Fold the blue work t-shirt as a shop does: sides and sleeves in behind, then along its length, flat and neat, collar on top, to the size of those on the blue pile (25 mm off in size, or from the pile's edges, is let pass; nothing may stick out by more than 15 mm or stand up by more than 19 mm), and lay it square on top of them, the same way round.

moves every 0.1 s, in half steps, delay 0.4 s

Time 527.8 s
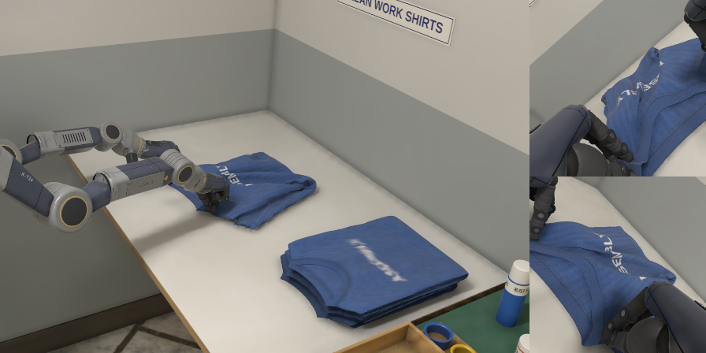C529 R479721608511598516556481580000t516546625i525547625m506546625r490540563l479539556e411672518 L452720647538591518418542461000t514461625i525452625m506450626r490460559l479460554e356678574

R493474490510504493500r500501498l500501498 L492470497e504498493
R492472488510504493500t499497500i499503501m500505501r499502500l500501501 L492472497r500499499e503498494
R489470488509504492500r499501504l500500504 L490474495r499499499e502498493
R489472488509504492500r500500505l500499505 L492476494e502498493
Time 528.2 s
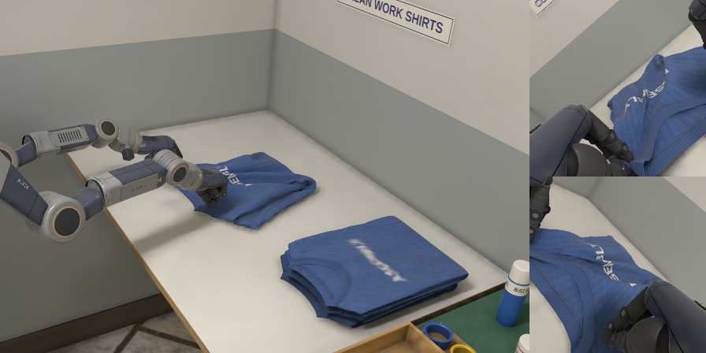C529 R478716607517596522556472578000t516546625i524548625m506546625r491540559l479540553e408675514 L450715647541589519419545462000t514461625i525452625m506450626r490459557l479459551e354680572

R489474488507504493500t499499499r500499505l500499505 L492480494r499499499e502498496
R490480490506504497500t500504498i500497499m499500500r500500502l500500502 L493482496e500498497
R495488494503502497500t500502499i500498499m499501500 Le501498499
Lr500499500
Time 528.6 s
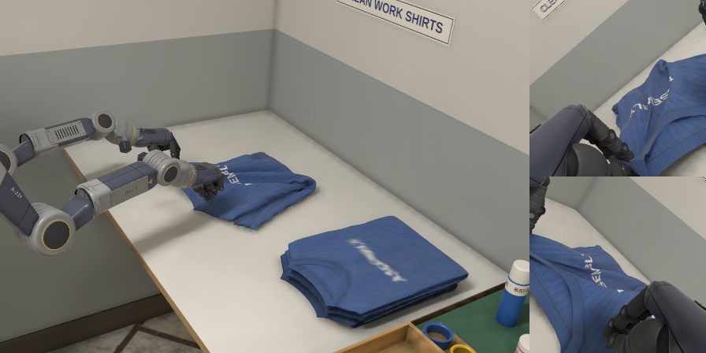C529 R477710605523593529557464574000t516543625i524551626m506549625r490541560l479540555e404680510 L449710646541589519419545462000t514461625i525452625m506450626r490458556l478458551e355680570

Rt500502499m500501500l501500499 L497498500
Rt500503499r500500499
Rr500500498l501500498
Rl500500498 L499498499
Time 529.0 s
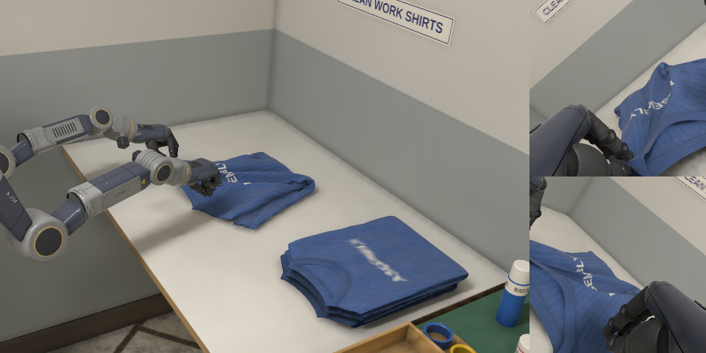C529 R476707603526591531557459571000t516544624i525551626m505549625r490541564l478540558e401682508 L448707645541589519419545462000t514461625i525452625m506450626r489457556l478458551e354680569

Rr500500498
R500500494500498500500t499500500i499500500m500502501r500500499
R503502489499496501500t499490501i501509501m500512502r500500502l500500502
R505504485499496501500t499479500i501517501m500522502r500499503l500500502
R508506485499496501500t499476500i501520500m500519500r500499503
